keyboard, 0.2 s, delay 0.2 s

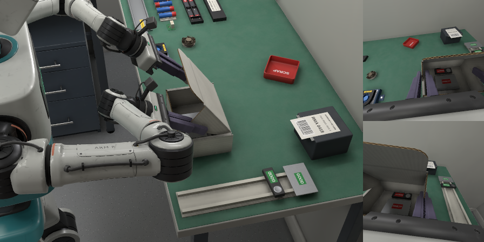R 49 960 924, 85 50 16, 18 2 -98, 2. L 0 928 1113, 71 68 17, 24 -2 -97, 14. Base. Camera 1061, 0 71 70, 100 0 0

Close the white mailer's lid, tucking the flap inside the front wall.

R> x2 L> a12 r11 s2
